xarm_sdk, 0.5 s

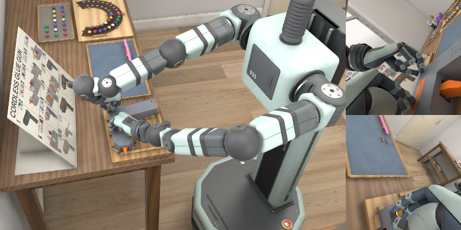R 566 -215 66, 3 -1 -100, -95 -31 -3, 1, tips 14 34 103, 22 47 105, 5 48 104, -8 35 51. L 567 -131 62, 25 -45 -86, -40 76 -51, 0, tips 11 -40 102, 18 -41 105, 3 -42 105, -11 -42 102. Base. Camera 834 740 1096, -32 -60 -73, -90 43 4
right.set_servo_cartesian([566.0, -214.8, 65.8, -178.5, -1.2, -71.7])
right.set_gripper_position(12)
right.move_thumb(14.0, 34.2, 102.6)
right.move_index(22.4, 47.4, 105.1)
right.move_middle(4.8, 48.4, 104.0)
right.move_ring(-8.1, 34.7, 50.8)
left.set_servo_cartesian([567.0, -130.9, 62.3, -149.1, 0.4, -152.1])
left.set_gripper_position(0)
left.move_thumb(10.9, -40.5, 102.1)
left.move_index(18.3, -40.8, 105.1)
left.move_middle(3.2, -42.1, 104.9)
left.move_ring(-10.5, -41.8, 101.7)
base.move(0.0, 0.0, 0.0)

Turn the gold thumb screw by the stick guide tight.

right.set_servo_cartesian([566.3, -215.9, 66.2, -179.0, -0.8, -71.2])
right.set_gripper_position(273)
right.move_thumb(12.1, 21.4, 104.7)
right.move_index(18.1, 60.2, 105.2)
right.move_middle(5.4, 58.9, 105.8)
right.move_ring(-8.1, 33.7, 55.8)
left.set_servo_cartesian([566.6, -130.0, 50.7, -150.2, 0.2, -152.1])
left.set_gripper_position(4)
left.move_thumb(13.6, -41.4, 101.5)
left.move_index(18.0, -36.2, 103.2)
left.move_middle(3.0, -38.7, 104.3)
base.move(0.0, 0.1, 0.0)
